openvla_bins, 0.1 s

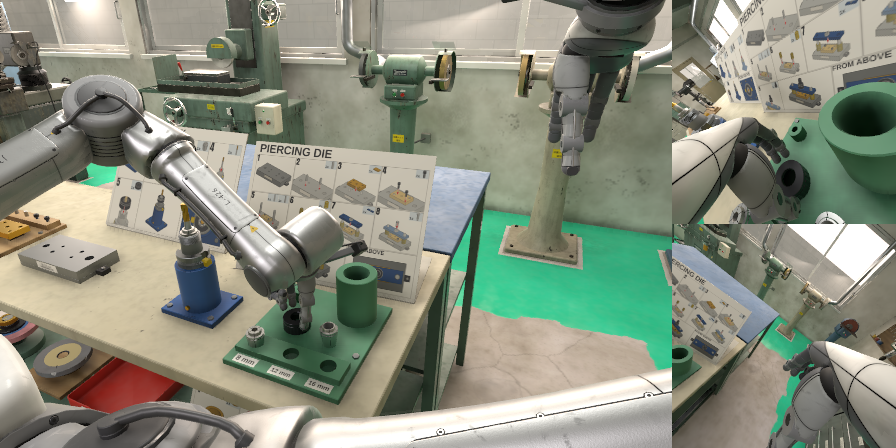R 254 -87 501, 3 90 44, 41 -41 82, 104, tips 9 -10 133, 25 112 135, 7 113 135, -11 113 131. L -72 161 822, 3 90 44, 51 37 -78, 56, tips 13 -15 134, 25 -87 135, 7 -87 135, -11 -43 71. Base. Camera 1400, -3 -90 -44

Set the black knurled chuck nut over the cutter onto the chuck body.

128 128 128 128 128 128 255 128 128 128 128 128 128 128 128 128 128 128 128 128 131 129 128 128 128 117 128 128 128 128 129 128 128 129 128 128 128 128 128 128 128
